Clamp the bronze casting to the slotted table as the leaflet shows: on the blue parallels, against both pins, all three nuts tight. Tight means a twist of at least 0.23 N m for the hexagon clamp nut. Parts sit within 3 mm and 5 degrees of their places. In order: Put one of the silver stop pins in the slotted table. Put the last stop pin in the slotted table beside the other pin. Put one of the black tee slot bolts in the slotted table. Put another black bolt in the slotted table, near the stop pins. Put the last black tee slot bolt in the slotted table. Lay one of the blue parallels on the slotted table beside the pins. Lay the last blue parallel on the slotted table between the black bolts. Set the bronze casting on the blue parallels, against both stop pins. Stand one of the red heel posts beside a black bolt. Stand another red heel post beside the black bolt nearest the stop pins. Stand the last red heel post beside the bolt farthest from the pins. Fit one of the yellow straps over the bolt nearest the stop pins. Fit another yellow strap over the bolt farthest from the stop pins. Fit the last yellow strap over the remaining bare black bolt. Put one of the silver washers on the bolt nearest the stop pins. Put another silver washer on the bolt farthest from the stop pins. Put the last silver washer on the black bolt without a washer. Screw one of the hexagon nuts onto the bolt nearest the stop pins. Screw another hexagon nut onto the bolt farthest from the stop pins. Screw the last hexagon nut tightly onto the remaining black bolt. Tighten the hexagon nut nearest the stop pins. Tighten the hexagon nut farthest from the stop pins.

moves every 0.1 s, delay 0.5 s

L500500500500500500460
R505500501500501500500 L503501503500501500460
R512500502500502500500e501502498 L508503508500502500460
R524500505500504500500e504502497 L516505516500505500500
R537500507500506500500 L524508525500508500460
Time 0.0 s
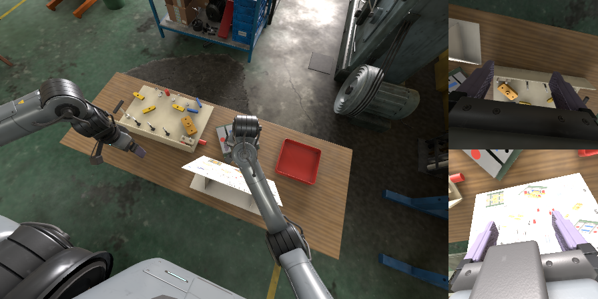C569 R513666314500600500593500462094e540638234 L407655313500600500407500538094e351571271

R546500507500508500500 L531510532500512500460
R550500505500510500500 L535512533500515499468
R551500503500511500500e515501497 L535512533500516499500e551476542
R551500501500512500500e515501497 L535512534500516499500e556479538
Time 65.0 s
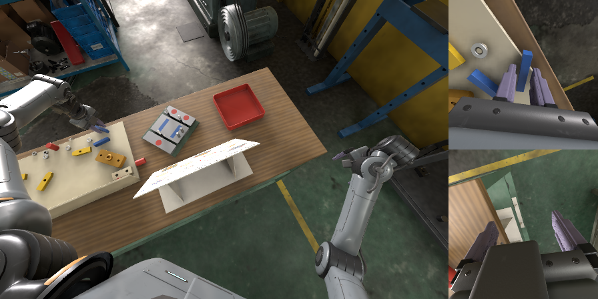C568 R612666290500600500534500406094e571639216 L341690351500600500535500594026e366582291

hold
hold
hold
hold
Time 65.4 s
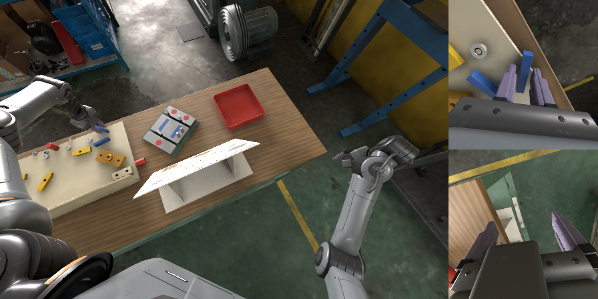C568 R612666290500600500534500406094e571639216 L341690351500600500535500594026e366582291

hold
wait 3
L500499500
L503493500
L509487500500498500500
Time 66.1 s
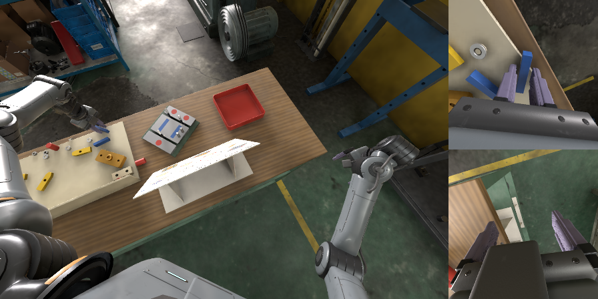C568 R612666290500600500534500406094e571639216 L341690351500600500535500594025e367582291

L524485500500492500500
L540485500500487500500e489486491
L549486500500484500500e492488493
L552486499500481500500e495492496
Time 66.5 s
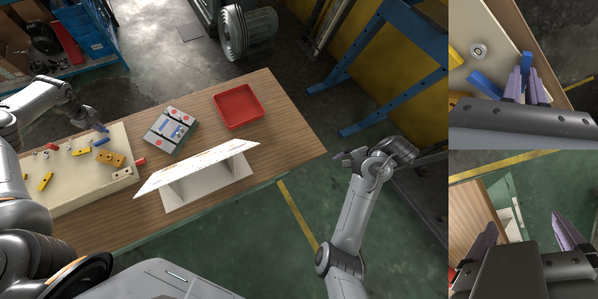C568 R612666290500600500534500406094e571639216 L341690351500600500535500594013e367582291

L552486499500479499500e498495499
L551486499500478499500e502494504
L552486500500477500500e505497506
L553486500500475500500e508498510
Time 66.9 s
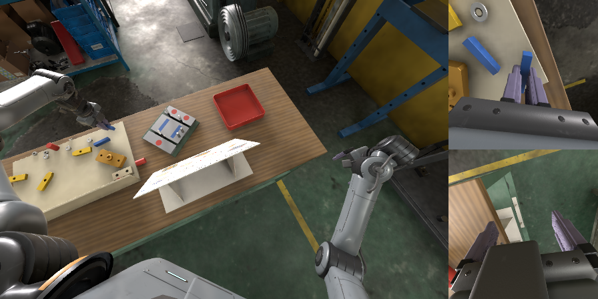C568 R612666290500600500534500406094e571639216 L355683351500600500521500598013e362577287

L552486499499475499500e510501511
L552485500499475499500e513500513
L551486499500475500500e514500514
L552486500500476500500e518499517
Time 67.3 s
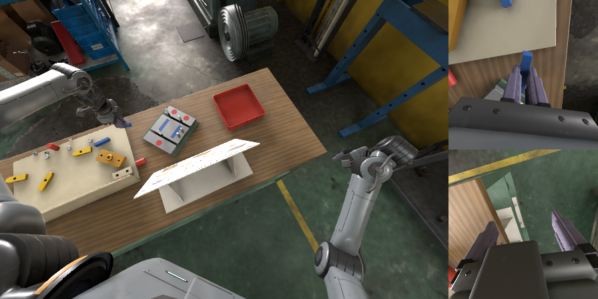C569 R618666291500600500536500407094e578638217 L382676347500600501487499599013e367573283

L551487499500477499500
L549489499500479499500
L539496499499483500500
L528504500499487500500
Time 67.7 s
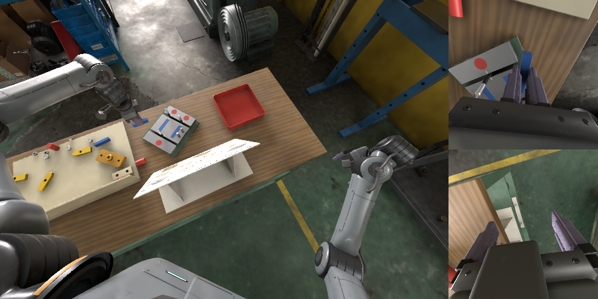C569 R618666291500600500536500407094e578638217 L405670347500600500451500587013e371573288

L516519500500489500500
L509530500500489500500
L505529500500491500500
L503521500501495500500
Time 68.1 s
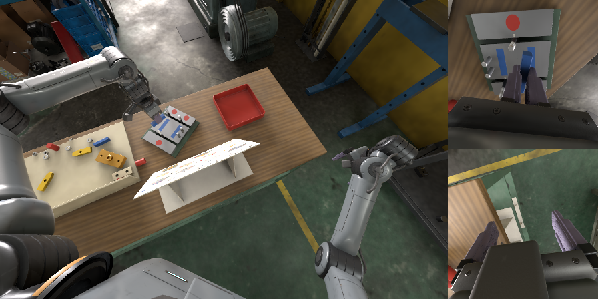C569 R618666291500600500536500407094e578638217 L427665347500600500425500566013e379573295

L501511500
L500503500500499499500
hold
L499499500500500500500
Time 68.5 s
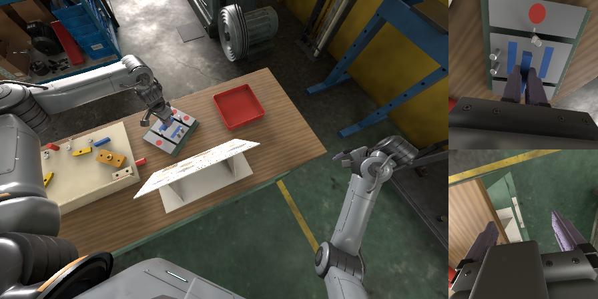C569 R618666291500600500536500407094e578638217 L434675347500600499415500552013e386577300

L501499500
L507501497
L513504494
L512510494e507502504
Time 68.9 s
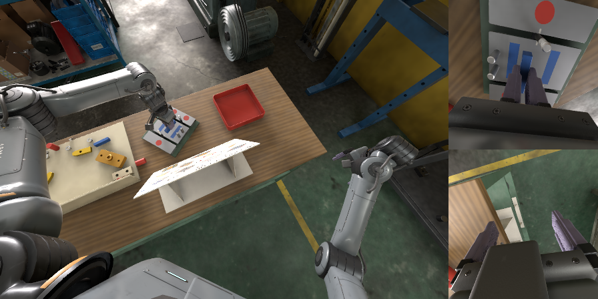C569 R618666291500600500536500407094e578638217 L435679347500600500413500549013e387580300

L508513496
L503512499
L500509500
L500504500
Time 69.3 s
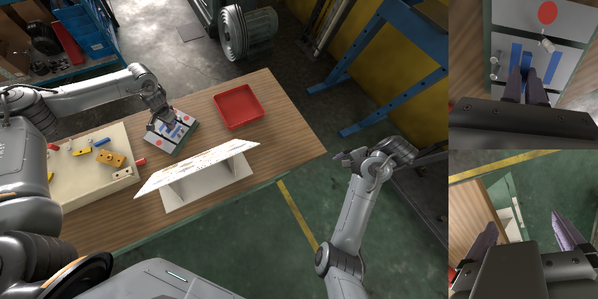C569 R618666291500600500536500407094e578638217 L437679346500600500413500549013e388580300

L500501500
hold
hold
L500501500500500500510
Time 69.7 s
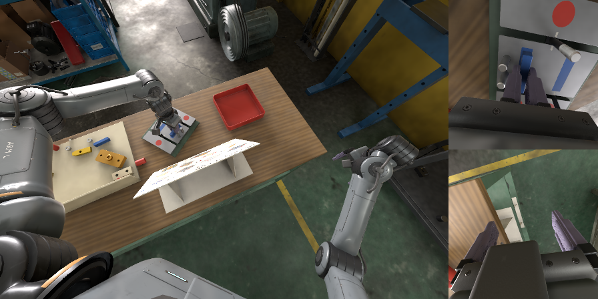C569 R618665291500600500536500407094e578638217 L439684345500600500413500549013e390582301

L500501500500500500507
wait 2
L500495500
L500487500
L496477500500501500500
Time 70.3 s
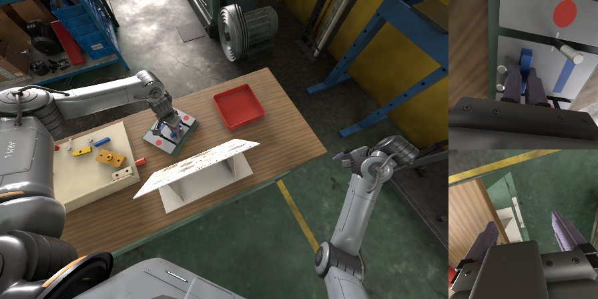C569 R618665291500600500536500407094e578638217 L439685345500600500413500549013e391582302

L489468499500502500500
L476466496500503500500
L462472494500505500500
L453483492500507500500
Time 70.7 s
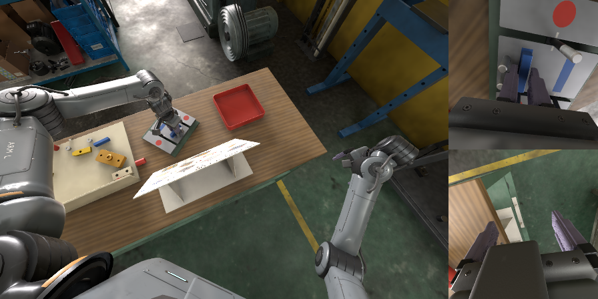C569 R618665291500600500536500407094e578638217 L439684345500600500413500549020e390582301

L449494492499509500500
L447502492499510500500
L447507492500509500500
L447509492500509500500
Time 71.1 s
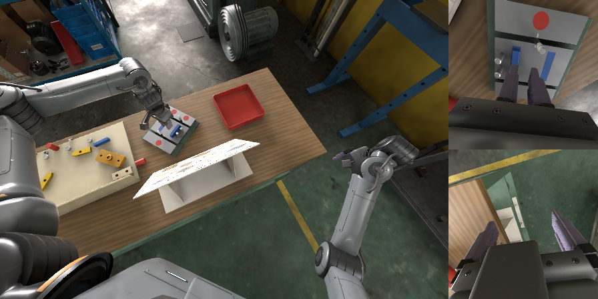C569 R618665291500600500536500407094e578638217 L432670343500600500415500552020e383577298

L447509492500510501500
L447509492500510501500
L447509492500510500500
L447508492500510500500
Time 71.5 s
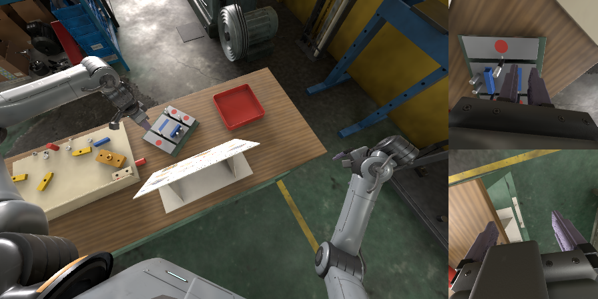C569 R618665291500600500536500407094e578638217 L409668340500600500423500563020e370573287

L448508492500509500500
L448509492501508500500
L449509492501508500500
L457507493500506500500
